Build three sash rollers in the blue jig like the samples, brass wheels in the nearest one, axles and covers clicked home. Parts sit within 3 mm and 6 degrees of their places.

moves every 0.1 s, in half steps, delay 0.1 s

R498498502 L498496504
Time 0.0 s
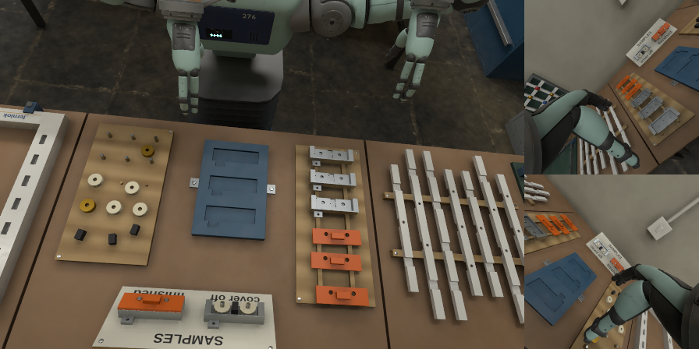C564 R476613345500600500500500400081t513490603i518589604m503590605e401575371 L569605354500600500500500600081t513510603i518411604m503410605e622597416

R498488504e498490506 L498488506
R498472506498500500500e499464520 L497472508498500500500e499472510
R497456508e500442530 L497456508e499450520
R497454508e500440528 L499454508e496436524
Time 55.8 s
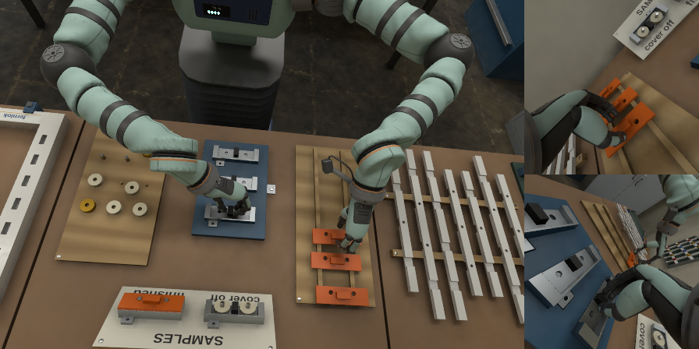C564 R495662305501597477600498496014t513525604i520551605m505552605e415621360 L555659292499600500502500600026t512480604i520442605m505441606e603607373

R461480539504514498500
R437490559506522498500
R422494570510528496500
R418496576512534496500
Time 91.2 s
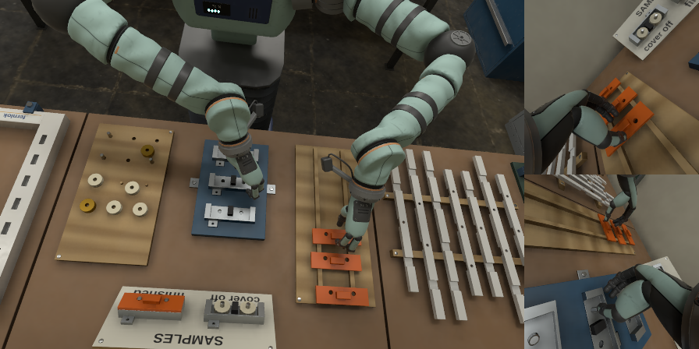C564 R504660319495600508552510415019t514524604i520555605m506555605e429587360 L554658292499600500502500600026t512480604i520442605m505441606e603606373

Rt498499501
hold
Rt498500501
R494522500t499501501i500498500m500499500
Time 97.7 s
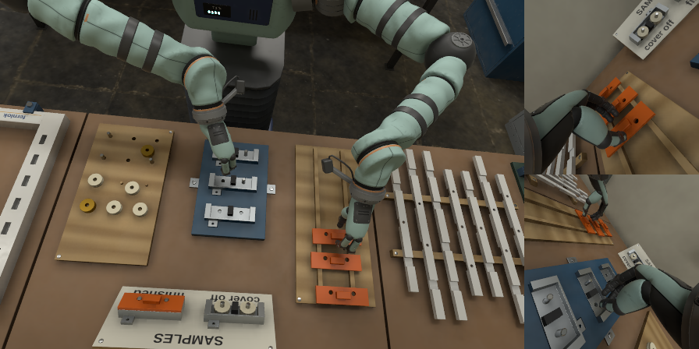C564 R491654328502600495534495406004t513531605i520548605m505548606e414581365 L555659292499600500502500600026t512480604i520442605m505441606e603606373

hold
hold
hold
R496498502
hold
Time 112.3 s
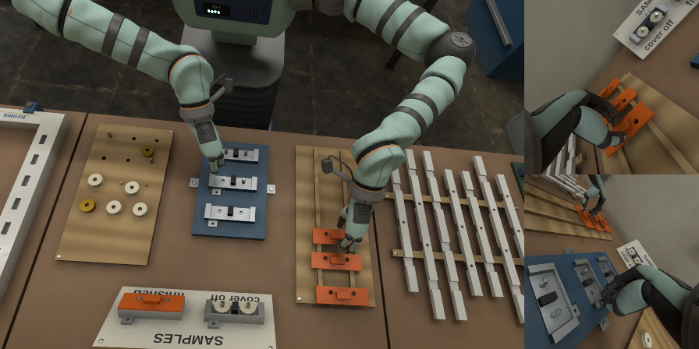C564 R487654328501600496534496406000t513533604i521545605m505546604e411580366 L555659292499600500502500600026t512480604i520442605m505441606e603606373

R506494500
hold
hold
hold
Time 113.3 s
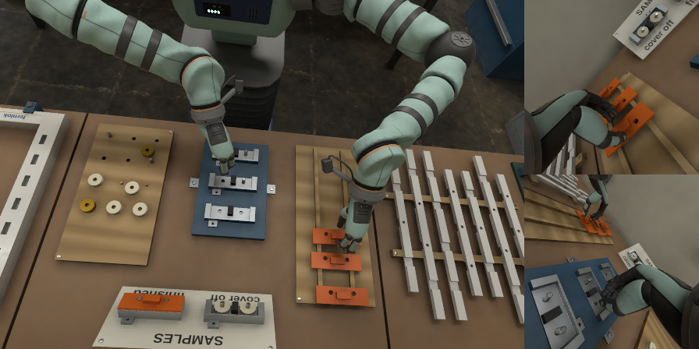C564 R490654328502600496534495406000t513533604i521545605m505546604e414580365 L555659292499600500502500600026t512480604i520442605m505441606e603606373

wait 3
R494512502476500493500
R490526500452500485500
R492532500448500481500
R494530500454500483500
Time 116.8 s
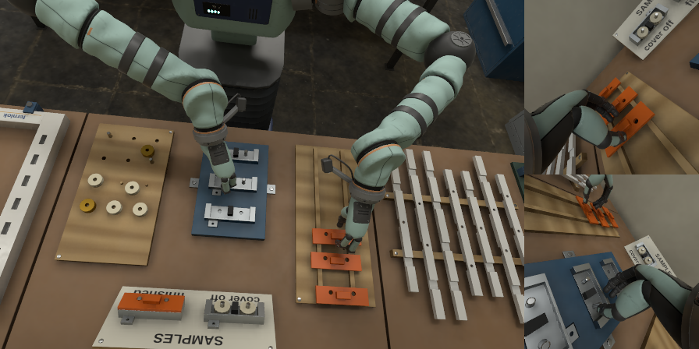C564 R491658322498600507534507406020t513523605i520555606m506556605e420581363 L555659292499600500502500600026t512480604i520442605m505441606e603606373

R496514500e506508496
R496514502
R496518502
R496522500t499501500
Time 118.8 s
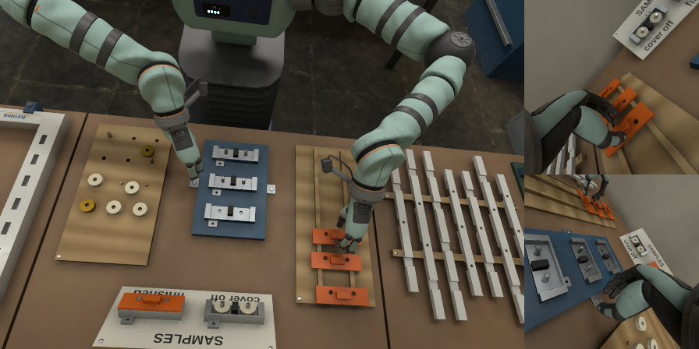C564 R470656329498600506539506408015t513525604i520552605m505554605e399579372 L554659292499600500502500600026t512480604i520442605m505441606e603606373

R409498542498492498500e418504566
R407500542498492500500
R407500542498492500500
R407498542498492500500
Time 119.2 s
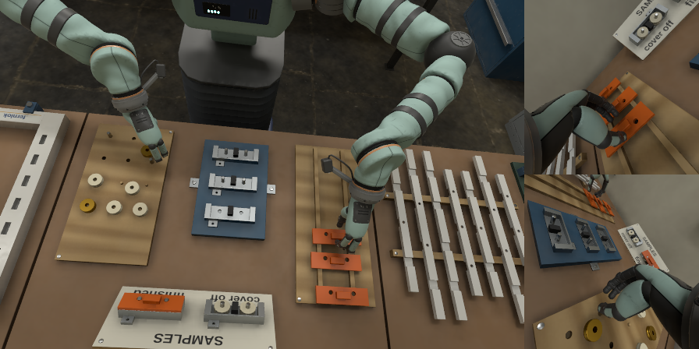C564 R451656338499600503545503411016t513525604i520553605m505554606e379580387 L554659292499600500502500600026t512480604i520442605m505441606e603606373

R407498542498492500500
R409502542498494498500
R415504540498494498500
R435512531
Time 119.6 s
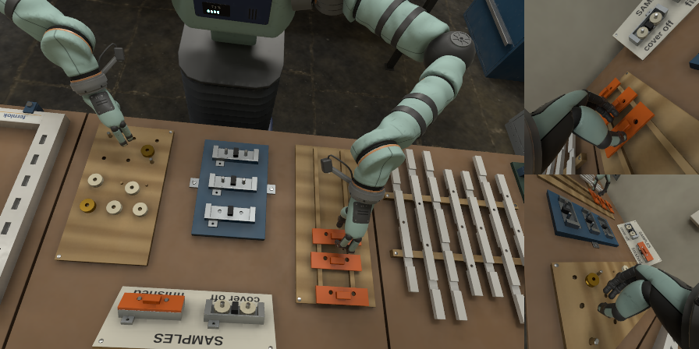C564 R433656345500600501550501413016t513525604i520553605m505554606e365584409 L554659292499600500502500600026t512480604i520442605m505441606e603606373

R460518519500498502500
R480512510500498502500
hold
hold
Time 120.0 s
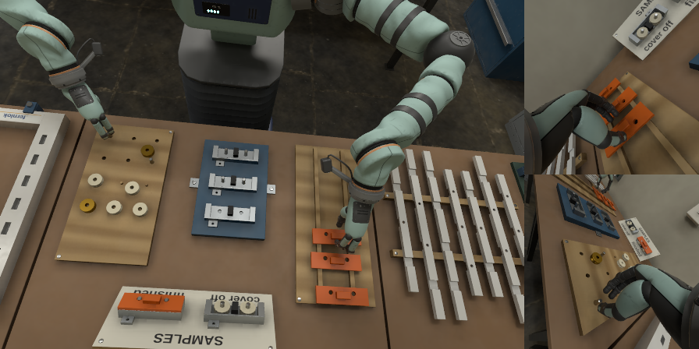C564 R420660351500600499552499415016t513525604i520553605m505554606e361587421 L554659292499600500502500600026t512480604i520442605m505441606e603606373

hold
hold
R502498502
hold
R502498502
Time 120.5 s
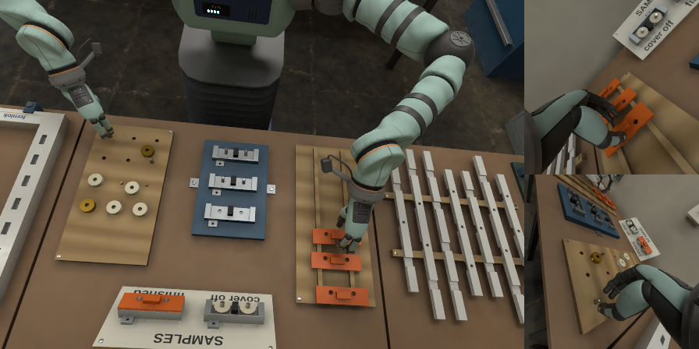C564 R420660351500600500552500415016t513525604i520553605m505554606e361587420 L554659292499600500502500600026t512480604i520442605m505441606e603606373

hold
hold
R502506502500500498500t500502500i500498500m500497500
R502516502t500504500i500496500m500494500
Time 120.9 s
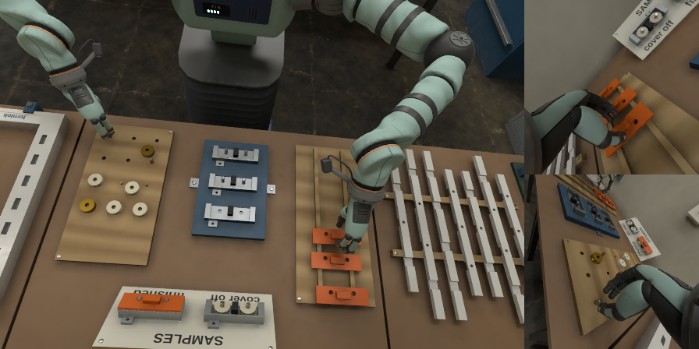C564 R421660351500600500552500415016t513525604i520553605m505554606e361587420 L554659292499600500502500600026t512480604i520442605m505441606e603606373

R502518500t500504500i500495500
R502514500t500504500i500495500m500495499
R500508502t500504500
R500504502t500503499m500497499
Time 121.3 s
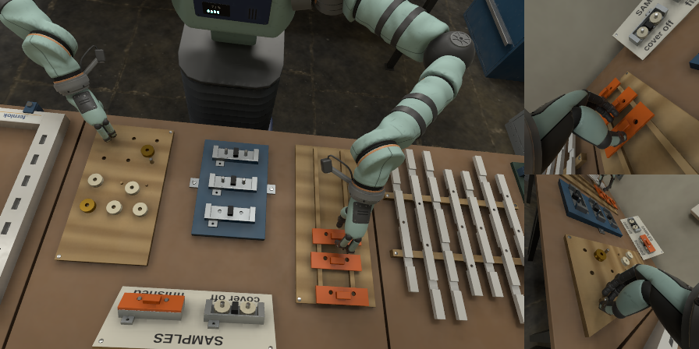C564 R421664351501600500552499415007t513529604i520549605m505548605e362587418 L554659292499600500502500600026t512480604i520442605m505441606e603606373

Rt500501500m500500501
Rt500502500i500499500m500499500
Rt500504499i499497499m500498499
hold
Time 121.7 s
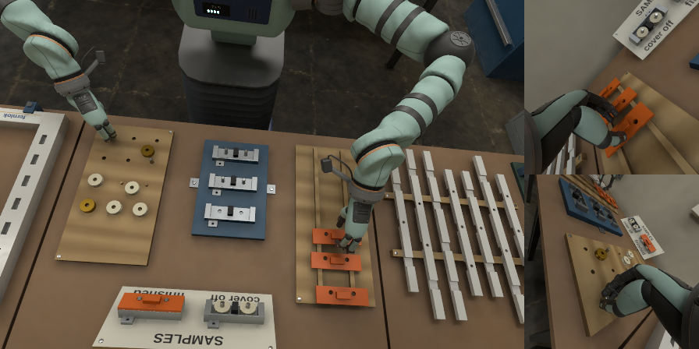C564 R421665351501600500552499415004t513531604i520547605m506546605e362588418 L554659292499600500502500600026t512480604i520442605m505441606e603606373

Rt500505499i499497499
hold
R500494502
R500486502
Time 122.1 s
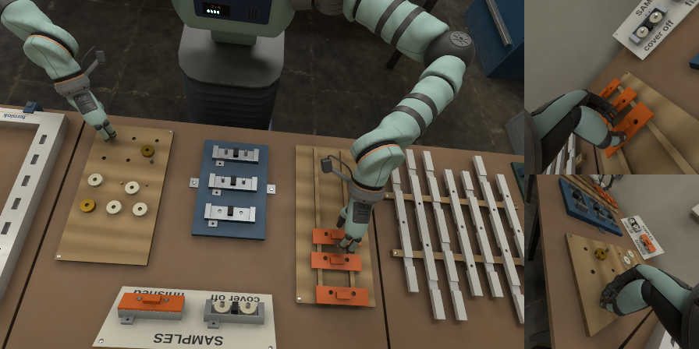C564 R421665351501600500552499415001t513532604i520546605m506546605e362588418 L554659292499600500502500600026t512480604i520442605m505441606e603606373

R504474502t500503499
R516458496t500502499i500498500m500499500
R532446485t500501499
R559458469e523472439
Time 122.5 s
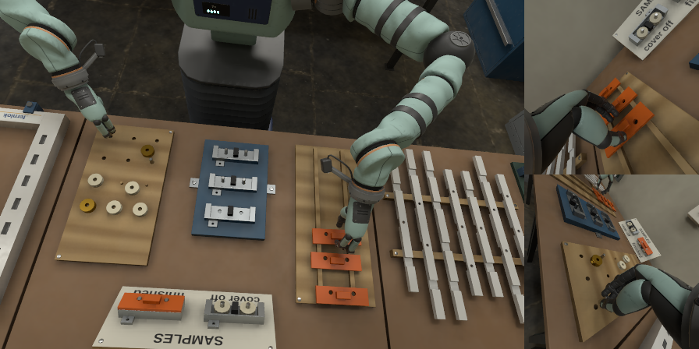C564 R423658350501600500552499415002t513532604i520547606m506546605e362587419 L554658292499600500502500600026t512480604i520442605m505441606e603606373

R581478458t500501500i500499500
R591490454498500498500m499500500
R593496452i500499499
R593496454496500498500
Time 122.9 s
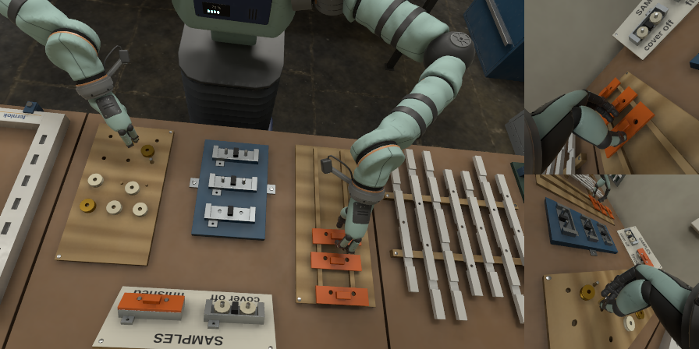C564 R440654340501600500552499415002t512531605i520546606m505546605e369581402 L554659292499600500502500600026t512480604i520442605m505441606e602606373

R593496456
R593496454m501500500e580494416
R593496452496500498500
R593496452
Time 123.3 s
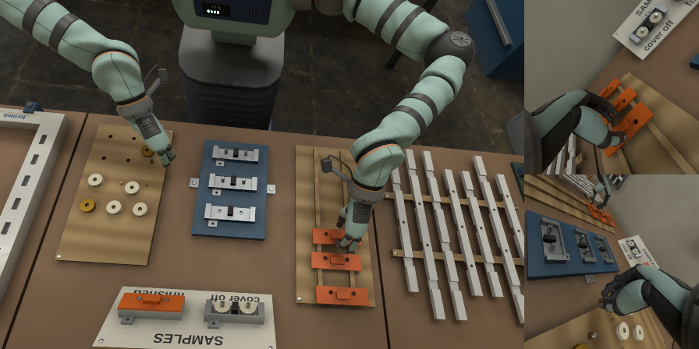C564 R458654331501600499552498415002t512531605i520546605m505546605e385579382 L554659292499600500502500600026t512480604i520442605m505441606e603606373

R593498452t501501500
R593498452496500498500
R591498454
R589496454i499500500e589514462
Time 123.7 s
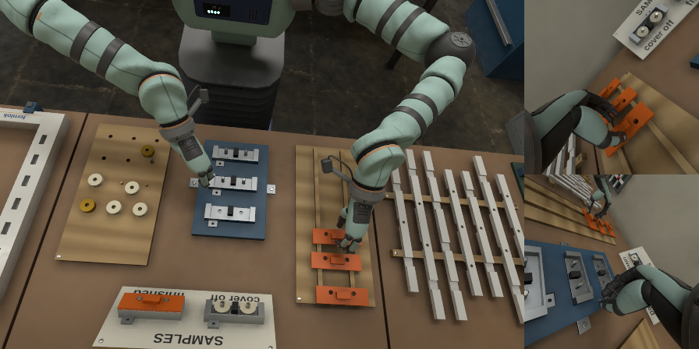C564 R482654319502600497552496415002t513531605i520546605m506546605e403581369 L555659292499600500502500600026t512480604i520442605m505441606e603606373

R587496456e589518468
R571496464496500496500e569520478
R549498473i500499500
R524496487
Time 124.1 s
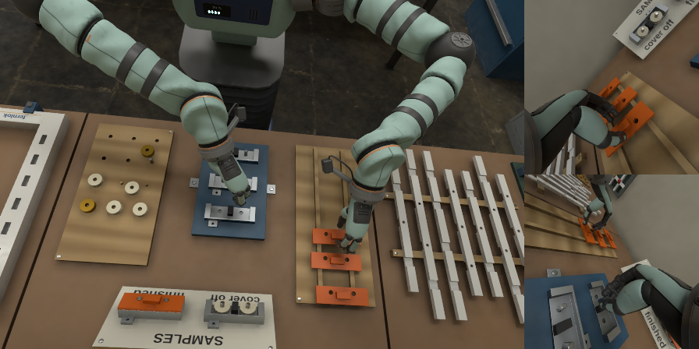C564 R499653310503600496552495415003t513531605i519547605m506546605e421583362 L555659292499600500502500600026t512480604i520442605m505441606e603606373

hold
hold
R496498502
hold
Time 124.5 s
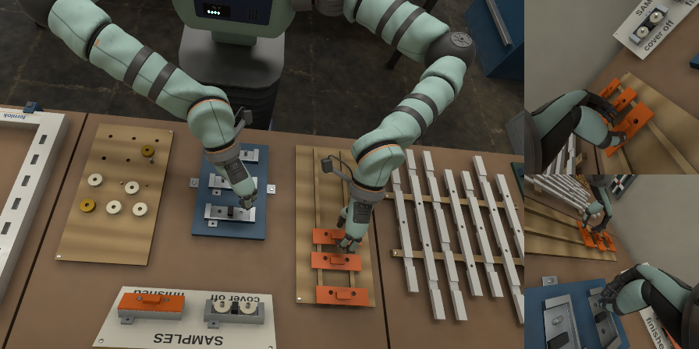C564 R501653308504600495552494415003t513531605i520547606m506546605e424584361 L554659292499600500502500600026t512480604i520442605m505441606e603606373

hold
R496498502
hold
hold
hold
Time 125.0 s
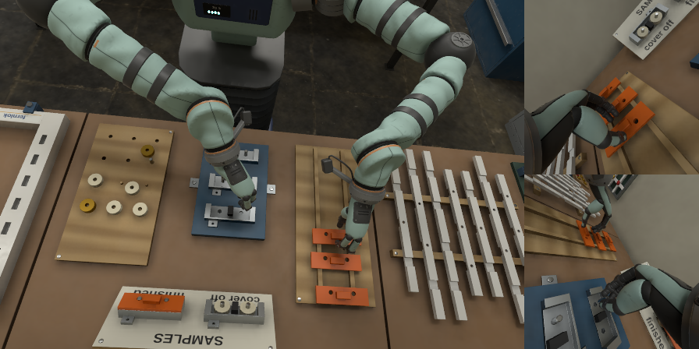C564 R501653308504600495552494415003t513531605i520547606m506546605e424585361 L555659292499600500502500600026t512480604i520442605m505441606e603606373

hold
hold
hold
hold
hold
R498496504
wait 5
R492512500478502489500
R490526498459500477500
R492532500457498471500
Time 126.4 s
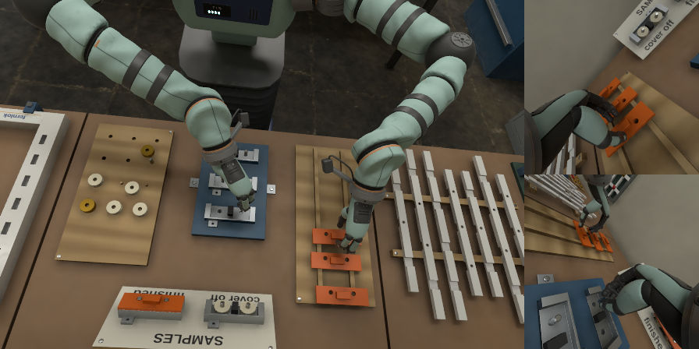C564 R500655308506599489551487415003t513531605i520547606m506546605e422586361 L555659292499600500502500600026t512480604i520442605m505441606e603606373

R492530500461500473500
R494520502472500481500
R496512506484500490500
R498506506
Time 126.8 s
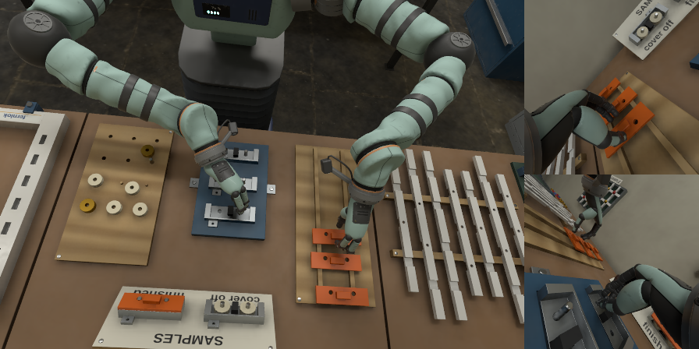C564 R499661306524589462547455424003t513531605i520547606m506546605e411605360 L554659292499600500502500600026t512480604i520442605m505441606e603606373

R498502506
R498498506502500502500
R496498502508500506500
R500496496524500515500
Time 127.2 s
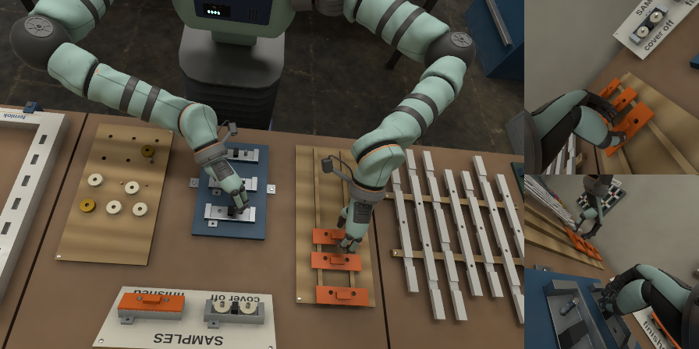C564 R499662307523589462547455424003t513531605i520547606m506546605e410608360 L555659292499600500502500600026t512480604i520442605m505441606e603606373

R504496492537500523500
R508494490539500525500
R508492488537500523500
R506492490532500519500
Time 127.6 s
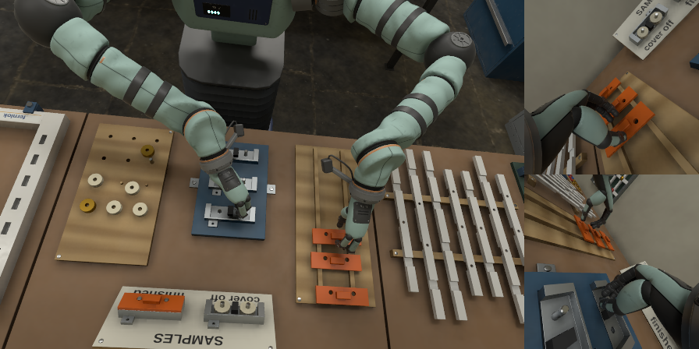C564 R500662306508599486552484416003t513531605i520547606m506546605e421593360 L555659292499600500502500600026t512480604i520442605m505441606e603606373

R504494496522500513500
R500496502512500506500
hold
hold
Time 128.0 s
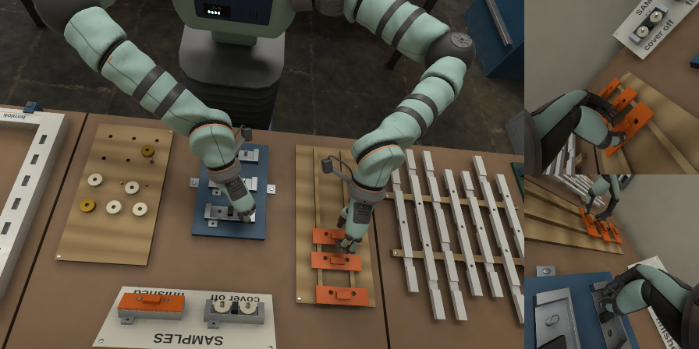C564 R501662305500600500553500415003t513531605i520547606m506546605e430587360 L555659292499600500502500600026t512480604i520442605m505441606e603606373

hold
R498498502
R498500502t500500499i500499500
Rt500499500i500501500m500501500
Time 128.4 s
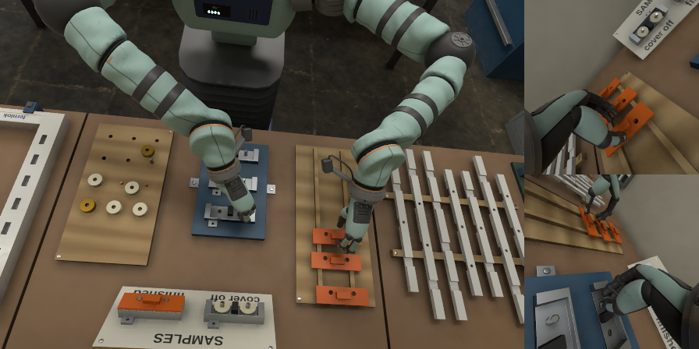C564 R501662304500600500552500415003t513531605i520547606m506546605e430587360 L555659292499600500502500600026t512480604i520442605m505441606e603606373

Rt500498500i500502500m500502500
R498490504t500498500i500503500m500503500
R498482504t500497500i500503500m500503500
R498478502504502504500t500494500i500506500m500507500
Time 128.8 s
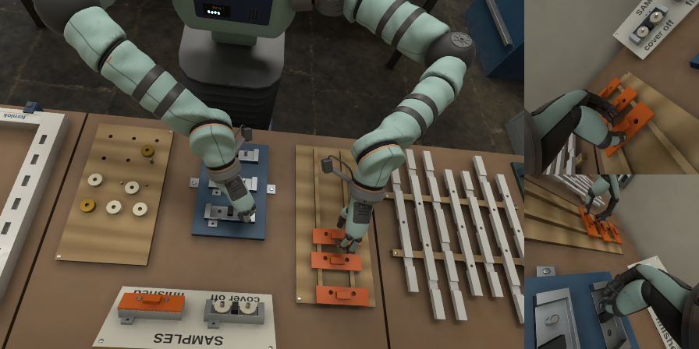C564 R501661305500600500552500415006t513529605i520549606m506548605e430587360 L555659292499600500502500600026t512480604i520442605m505441606e603606373

R500478498508500506500t500494500i500507500m500507500
R508486486510500506500i500505500
R515496476512500506500
R512506484508500504500
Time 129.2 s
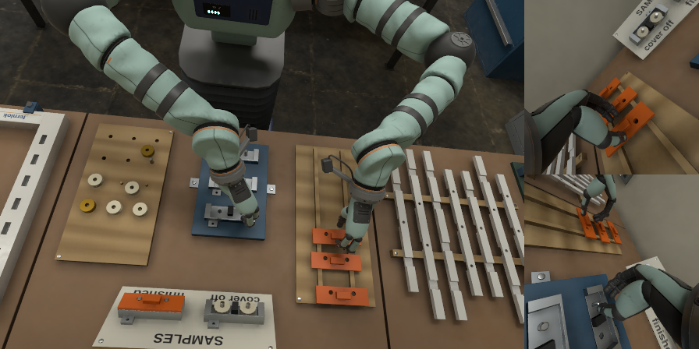C564 R502658302496600506552507415019t513524605i520555606m506555605e432587360 L555659292499600500502500600026t512480604i520442605m505441606e603606373

R504512496
R498514502e508512498
R494514502e508510498
R494520500
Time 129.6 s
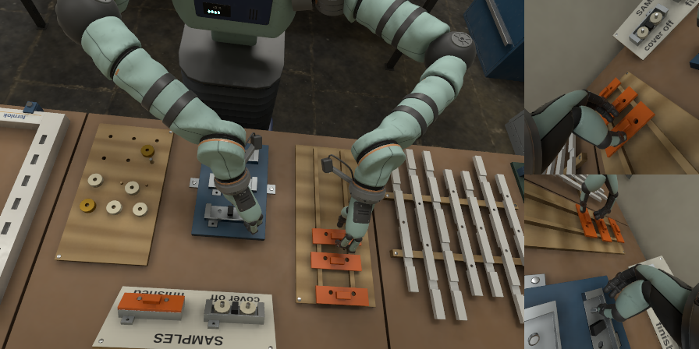C564 R503660301495599509552510415020t513523604i520555606m506555605e436591359 L555659292499600500502500600026t512480604i520442605m505441606e603606373

R496524498
hold
R496524500t499499501
hold
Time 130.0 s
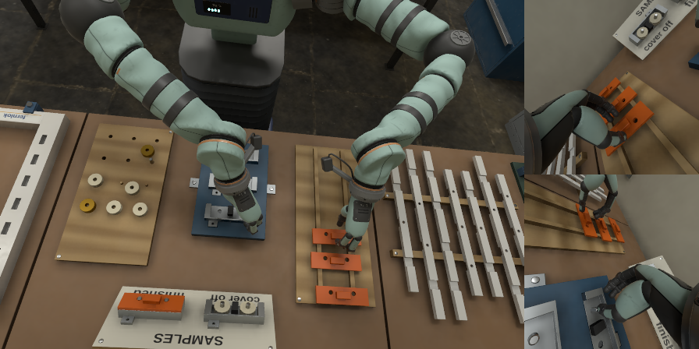C564 R503660301495599509552510415020t513523604i520555606m506555605e437592359 L555658292499600500502500600026t512480604i520442605m505441606e602606373

hold
R496510502t499502501i500498500m500498500
R498496504t500503499i500497499
R498482504t500505499i500496499m499497499
R492472506496502500500t500501500i500499500m500499500
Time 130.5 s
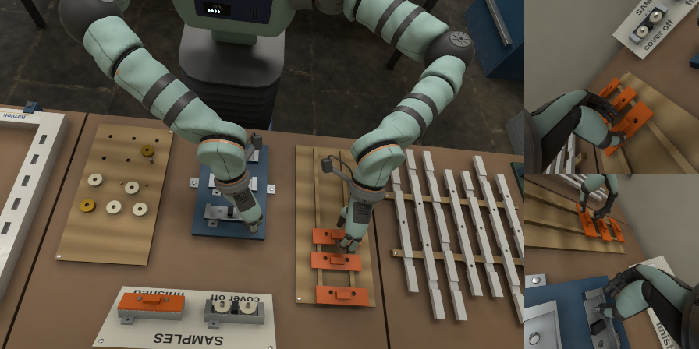C564 R503660301494599510552511415018t513524605i520554605m506554605e437591359 L555659292499600500502500600026t512480604i520442605m505441606e602607373

R469476521496514500500i500501500
R445488539496530500500
R427494548496544500500i500501500
R417498552496552500500e479430530
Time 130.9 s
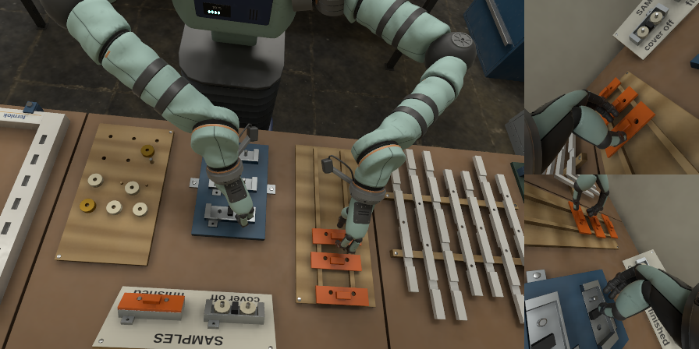C564 R497656304496600508542509410016t513525605i520553605m506553605e432582361 L555659292499600500502500600026t512480604i520442605m505441606e603606373

R415498554496556500500
R417498554496560502500
R417498552496560502500
R415498552496560502500e487468522
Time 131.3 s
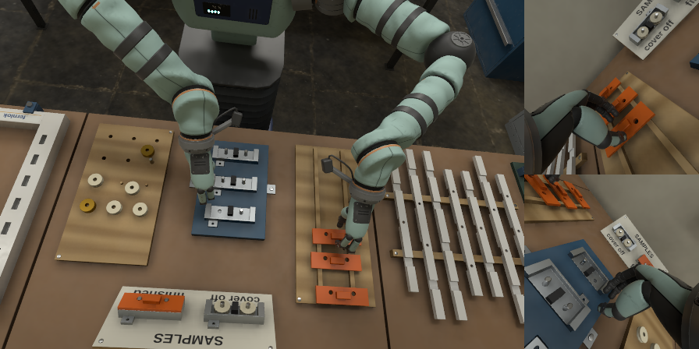C564 R480656315499600505502505400016t513525605i520554605m506553605e428567369 L555659292499600500502500600026t512480604i520442605m505441606e603606373

R415498554498562502500e482478518
R415498552498560502500e474488513
R417500552496556502500e470496509
R421504550496552502500
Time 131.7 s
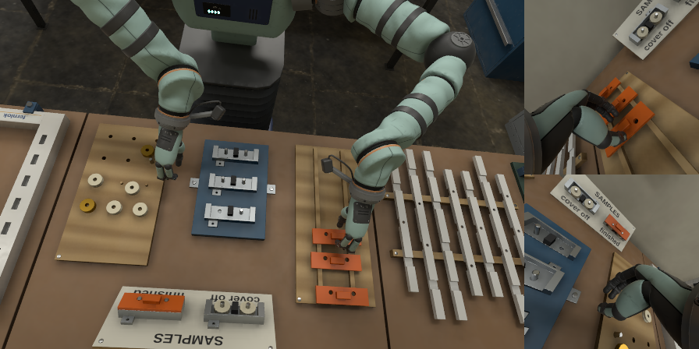C564 R461656326501600502458502409016t513525605i520554605m506553605e423561374 L555659292499600500502500600026t512480604i520442605m505441606e603606373

R439512539498540502500
R461518525500526502500
R480512514500514502500
hold
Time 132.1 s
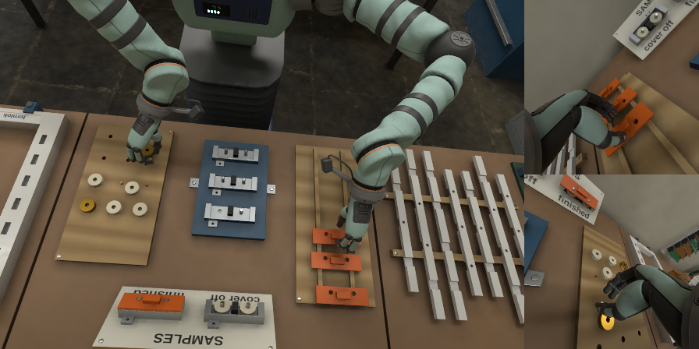C564 R449659334501600500433500426016t513525605i520554605m506553605e420560375 L554659292499600500502500600026t512480604i520442605m505441606e603606373

hold
hold
hold
hold
hold
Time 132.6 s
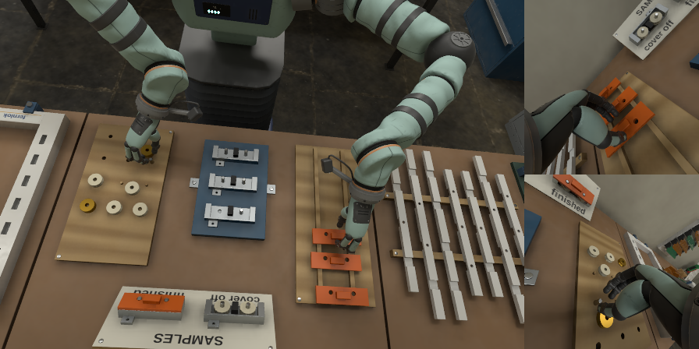C564 R448660335500600500432500427016t513525605i520554605m506553605e420560375 L555659292499600500502500600026t512480604i520442605m505441606e603606373

hold
hold
R500498502
hold
hold
R498498502
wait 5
R498508502t500506500i500496500m500495500
R498518502
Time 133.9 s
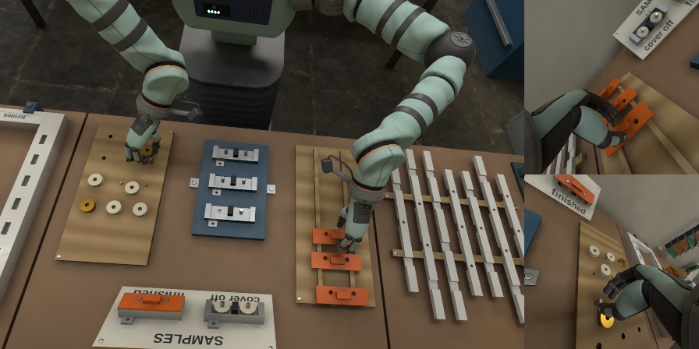C564 R448660335500600500432500427016t513525605i520554605m506553605e420560375 L555659292499600500502500600026t512480604i520442605m505441606e603606373

R500518502i500495500m500495500
R500514502m500499500e494522486
R498510502t500505498m499498499e486526486
R498504502t500502500i500498500m500498500e486520490
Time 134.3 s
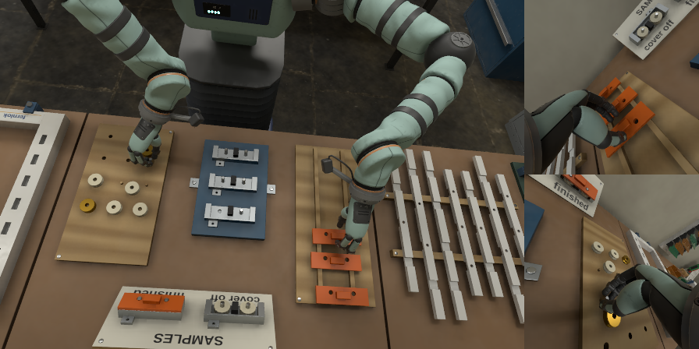C564 R448664335500600500431500427005t513530605i520549605m506548605e420563372 L555659292499600500502500600026t512480604i520442605m505441606e603606373

R498500502t500503499m500498499
Rt500504499i499498499m500498499
hold
Ri499498499m500498499
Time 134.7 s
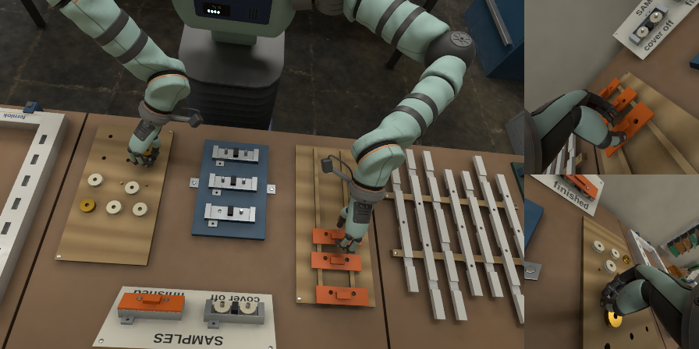C564 R448665335500600500432500427002t513533604i520548605m505547605e419565371 L555659292499600500502500600026t512480604i520442605m505441606e603606373

hold
hold
R498494502
R498486502
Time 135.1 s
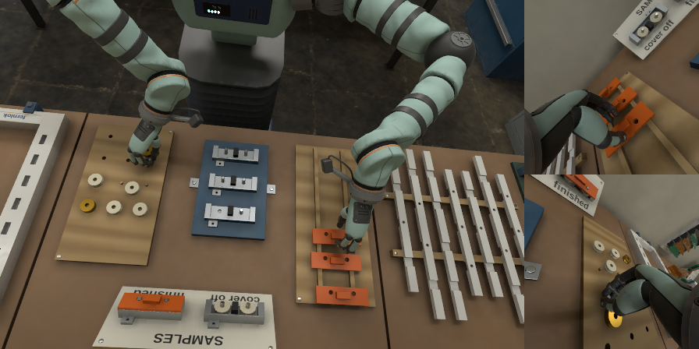C564 R448665335500600500432500427001t513533604i519547605m506547604e419565371 L555659292499600500502500600026t512480604i520442605m505441606e603606373

R502474502500496500500
R514462494498484500500
R530456483498470500500
R545464473498460502500
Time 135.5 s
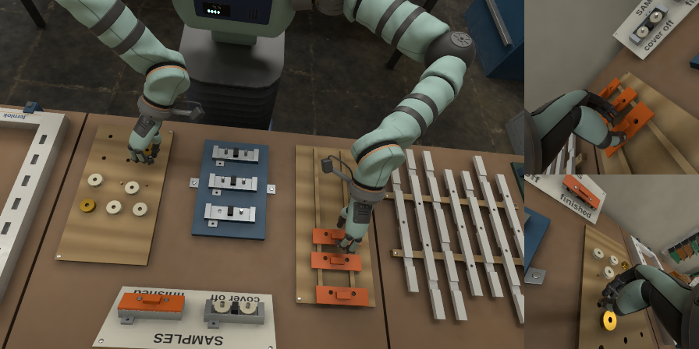C564 R450659333500600499438500422001t513533604i519547605m506547604e417562374 L555659292499600500502500600026t512480604i520442605m505441606e603606373

R555480467498456500500
R559490465498456500500
R557494465496456500500
R555494467496454498500
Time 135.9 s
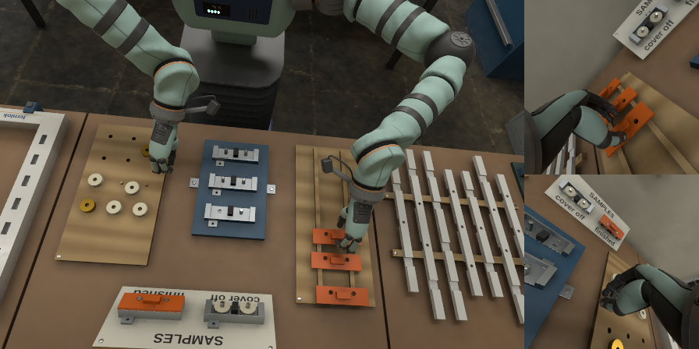C564 R462655326499600498466498406001t513533604i519547605m506547604e417564373 L555659292499600500502500600026t512480604i520442605m505441606e603606373

R555494469498454498500
R555494469498454500500
R557494467496454500500
R559496463496454498500
